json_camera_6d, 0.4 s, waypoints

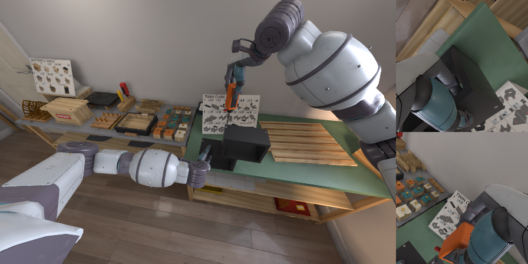R 144 -171 549, -3 71 70, -18 -70 69, 35, tips 19 29 153, 31 83 154, 7 85 154. L 63 107 773, 40 -64 65, 0 -71 -70, 10, tips 22 -36 155, 29 -66 154, 6 -67 152. Base. Camera 757, 0 -71 -71
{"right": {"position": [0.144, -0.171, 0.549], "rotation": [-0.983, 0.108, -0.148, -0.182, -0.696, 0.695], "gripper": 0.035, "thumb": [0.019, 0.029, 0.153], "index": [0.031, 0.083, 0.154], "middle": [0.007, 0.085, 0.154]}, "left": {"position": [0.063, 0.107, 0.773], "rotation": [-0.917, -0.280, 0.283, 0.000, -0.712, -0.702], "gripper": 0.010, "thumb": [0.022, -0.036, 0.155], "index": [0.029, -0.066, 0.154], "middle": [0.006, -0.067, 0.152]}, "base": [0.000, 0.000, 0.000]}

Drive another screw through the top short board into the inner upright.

{"right": {"position": [0.145, -0.162, 0.560], "rotation": [-0.984, 0.105, -0.144, -0.176, -0.690, 0.702], "gripper": 0.020, "thumb": [0.026, 0.070, 0.139], "index": [0.029, 0.056, 0.145], "middle": [0.007, 0.071, 0.150]}, "left": {"position": [0.063, 0.107, 0.772], "rotation": [-0.917, -0.281, 0.283, 0.001, -0.712, -0.703], "gripper": 0.000, "thumb": [0.024, -0.055, 0.150], "index": [0.029, -0.055, 0.150], "middle": [0.007, -0.062, 0.150]}, "base": [0.000, 0.000, 0.000]}
